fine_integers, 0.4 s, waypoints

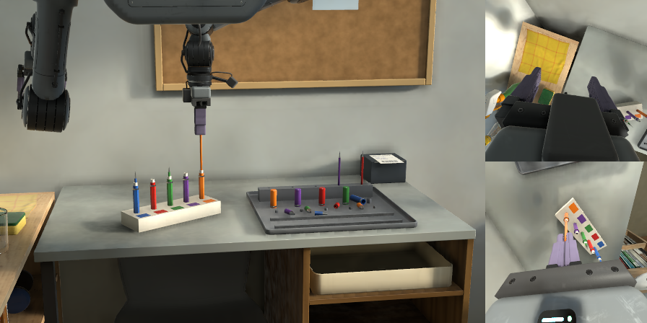R 401 -57 232, 1 1 -100, -100 -2 -1, 5. L 466 368 326, 40 19 -90, 17 -98 -12, 94. Base. Camera -1459 81 579, 96 -13 -23, -14 -99 0
40080,-5657,23152,-22305,21945,35,470,46622,36809,32619,-29055,-2131,-6354,9400,0,0,0

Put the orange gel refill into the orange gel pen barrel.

40022,-5650,17944,-22314,21950,39,424,46615,36814,32616,-29041,-2106,-6356,9400,-2,8,0
